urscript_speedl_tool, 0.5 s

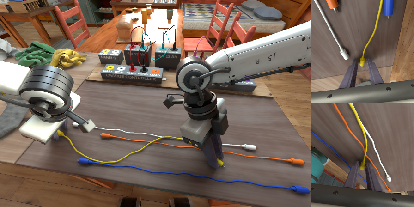R 173 362 110, 39 85 -35, 68 -1 73, 22. L -320 362 194, -52 85 12, -22 0 -97, 30. Base. Head 0 49. Camera 378, 0 75 66, 100 0 0

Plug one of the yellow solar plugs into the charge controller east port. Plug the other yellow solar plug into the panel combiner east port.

speedl(in_tool([-0.001, 0.000, -0.004, 0.00, 0.00, 0.00]), a=5) # right
rq_move(255) # right
speedl(in_tool([-0.002, -0.001, -0.004, 0.00, 0.00, 0.00]), a=5) # left
rq_move(255) # left
set_base([0.000, 0.000, 0.000])
set_head([0.00, 0.00])
